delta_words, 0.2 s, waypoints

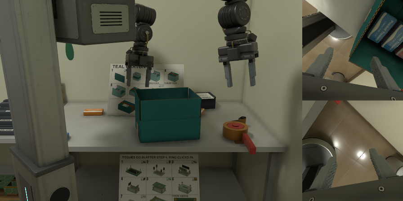R 284 201 831, 15 98 -11, 77 -19 -60, 63. L -57 266 1099, -8 97 -23, 92 16 36, 72. Base. Camera 517, 0 30 96, 100 1 0

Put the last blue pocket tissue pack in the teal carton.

R right 0 L left 73 down 21 near 11 tipnear 3 ccw 11 tipleft 10 B500500500
